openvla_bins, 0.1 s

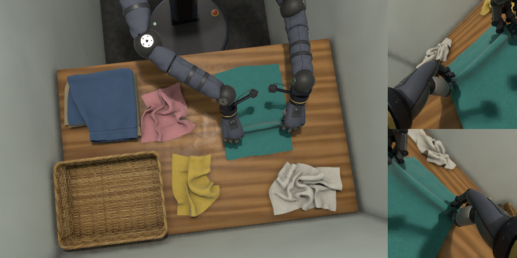R 163 15 1134, 3 20 98, 32 92 -20, 0, tips 13 47 120, 21 60 125, 5 61 126, -13 54 122, -28 55 109. L 361 -24 1138, -1 20 98, 1 -98 20, 0, tips 16 -49 120, 22 -61 126, 3 -56 124, -13 -52 122, -28 -54 109. Base. Camera 1169, 0 -10 -100

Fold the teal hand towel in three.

127 124 121 124 130 128 0 128 128 128 128 128 128 128 128 128 128 128 128 128 128 128 128 125 121 125 128 129 0 128 128 128 128 128 128 128 128 128 128 128 128 128 128 128 128 128 128
